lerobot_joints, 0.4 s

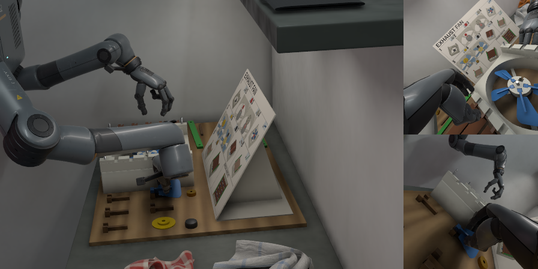R joints 27 37 -47 82 109 -57 -91, 471 -40 45, 0 40 -91, -18 90 40, 15, tips 16 35 124, 25 65 125, 6 67 125, -13 40 61. L joints -15 23 -9 129 19 -72 3, 454 250 161, 1 0 -100, -96 27 0, 43, tips 17 -17 124, 26 -77 125, 6 -77 124, -13 -40 67. Torso joints 790. Base. Camera 496 -1497 741, 5 93 -36, 100 -8 -5
{"right_j1.pos": 27.2, "right_j2.pos": 36.7, "right_j3.pos": -47.2, "right_j4.pos": 82.1, "right_j5.pos": 108.5, "right_j6.pos": -57.1, "right_j7.pos": -90.7, "right_grip.pos": 15, "right_thumb_x.pos": 15.8, "right_thumb_y.pos": 34.6, "right_thumb_z.pos": 124.2, "right_index_x.pos": 25.1, "right_index_y.pos": 64.8, "right_index_z.pos": 124.7, "right_middle_x.pos": 5.6, "right_middle_y.pos": 66.8, "right_middle_z.pos": 124.9, "right_ring_x.pos": -13.2, "right_ring_y.pos": 40.3, "right_ring_z.pos": 60.8, "left_j1.pos": -14.7, "left_j2.pos": 22.8, "left_j3.pos": -9.4, "left_j4.pos": 129.1, "left_j5.pos": 19.1, "left_j6.pos": -71.9, "left_j7.pos": 2.6, "left_grip.pos": 45, "left_thumb_x.pos": 16.8, "left_thumb_y.pos": -16.8, "left_thumb_z.pos": 123.6, "left_index_x.pos": 26.3, "left_index_y.pos": -76.7, "left_index_z.pos": 124.5, "left_middle_x.pos": 5.6, "left_middle_y.pos": -76.7, "left_middle_z.pos": 124.4, "left_ring_x.pos": -13.1, "left_ring_y.pos": -40.2, "left_ring_z.pos": 67.2, "t1.pos": 789.9, "forward.pos": 0.0, "left.pos": 0.0, "turn_left.pos": 0.0}

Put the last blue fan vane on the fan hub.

{"right_j1.pos": 27.8, "right_j2.pos": 38.2, "right_j3.pos": -47.8, "right_j4.pos": 84.1, "right_j5.pos": 109.9, "right_j6.pos": -56.5, "right_j7.pos": -89.6, "right_grip.pos": 0, "right_thumb_x.pos": 18.0, "right_thumb_y.pos": 48.4, "right_thumb_z.pos": 119.8, "right_index_x.pos": 25.3, "right_index_y.pos": 60.5, "right_index_z.pos": 123.7, "right_middle_x.pos": 5.6, "right_middle_y.pos": 61.5, "right_middle_z.pos": 123.1, "right_ring_x.pos": -13.2, "right_ring_y.pos": 40.3, "right_ring_z.pos": 58.2, "left_j1.pos": -14.6, "left_j2.pos": 22.8, "left_j3.pos": -9.5, "left_j4.pos": 129.1, "left_j5.pos": 19.1, "left_j6.pos": -71.9, "left_j7.pos": 2.7, "left_grip.pos": 45, "left_thumb_x.pos": 16.0, "left_thumb_y.pos": -16.8, "left_thumb_z.pos": 123.4, "left_index_x.pos": 26.2, "left_index_y.pos": -76.8, "left_index_z.pos": 124.2, "left_middle_x.pos": 5.6, "left_middle_y.pos": -76.8, "left_middle_z.pos": 124.4, "left_ring_x.pos": -13.1, "left_ring_y.pos": -40.2, "left_ring_z.pos": 67.4, "t1.pos": 790.0, "forward.pos": 0.0, "left.pos": 0.0, "turn_left.pos": 0.0}
